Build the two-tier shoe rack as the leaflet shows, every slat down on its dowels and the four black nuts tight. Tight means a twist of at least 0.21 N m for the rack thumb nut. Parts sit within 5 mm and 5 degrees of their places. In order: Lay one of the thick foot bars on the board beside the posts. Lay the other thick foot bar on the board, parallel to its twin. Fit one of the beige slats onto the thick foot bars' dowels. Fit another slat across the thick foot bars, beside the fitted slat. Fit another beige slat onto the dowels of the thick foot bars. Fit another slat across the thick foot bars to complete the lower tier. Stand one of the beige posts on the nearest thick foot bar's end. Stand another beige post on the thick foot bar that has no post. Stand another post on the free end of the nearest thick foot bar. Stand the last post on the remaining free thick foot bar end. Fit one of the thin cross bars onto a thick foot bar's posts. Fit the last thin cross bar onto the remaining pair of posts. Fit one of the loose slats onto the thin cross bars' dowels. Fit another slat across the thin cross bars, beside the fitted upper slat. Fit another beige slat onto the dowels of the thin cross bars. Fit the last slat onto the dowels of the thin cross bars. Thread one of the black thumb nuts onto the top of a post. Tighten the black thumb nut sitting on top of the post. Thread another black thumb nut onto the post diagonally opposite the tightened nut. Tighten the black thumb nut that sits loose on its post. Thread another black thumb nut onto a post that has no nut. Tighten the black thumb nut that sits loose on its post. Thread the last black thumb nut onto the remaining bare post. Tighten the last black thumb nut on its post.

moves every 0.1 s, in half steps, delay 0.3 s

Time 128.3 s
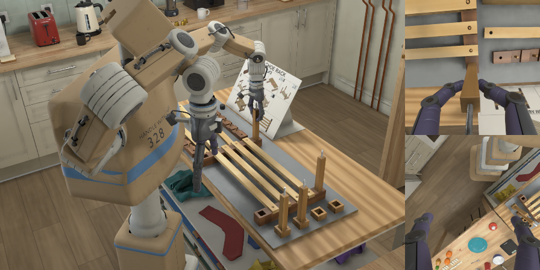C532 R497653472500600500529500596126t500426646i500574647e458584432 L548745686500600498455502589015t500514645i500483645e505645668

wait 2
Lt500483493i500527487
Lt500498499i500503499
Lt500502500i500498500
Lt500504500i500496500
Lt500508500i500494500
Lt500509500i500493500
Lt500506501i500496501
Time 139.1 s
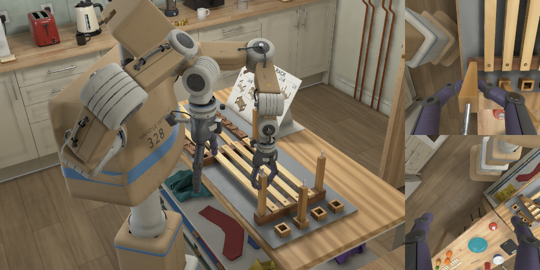C532 R497653471500600500529500596126t500426646i500574647e458584432 L542740562496600498588505548014t500514645i500482646e541642609

L497508501
L497508501
L498508499
L498508499
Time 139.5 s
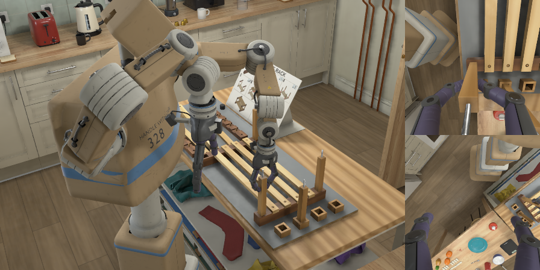C532 R497653471500600500529500596126t500426646i500574647e458584432 L542742562496600498588505548014t500514645i500482646e541643609

L497508501
L497506501
hold
hold
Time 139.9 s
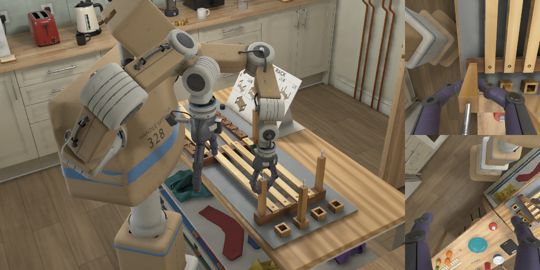C532 R497653471500600500529500596126t500426646i500574647e458584432 L542744562496600498588505548014t500514645i500482646e541645608

hold
L497498501
hold
L497498501
hold
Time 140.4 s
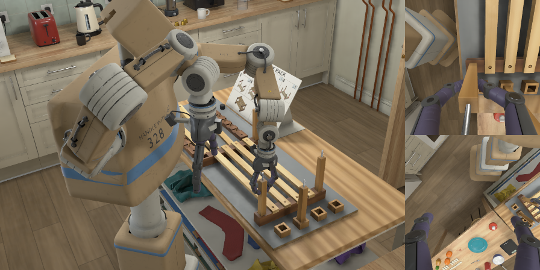C532 R497653471500600500529500596126t500426646i500574647e458584432 L542745562496600498588505548014t500514645i500482646e541645608

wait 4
Lt500474486i500543472
Lt500488495i500522491
Lt500501500i500500501
Lt500502500i500498500
Lt500504500i500496500
Lt500508500i500493499
Lt500510500i500493499
Lt500506500i500496500
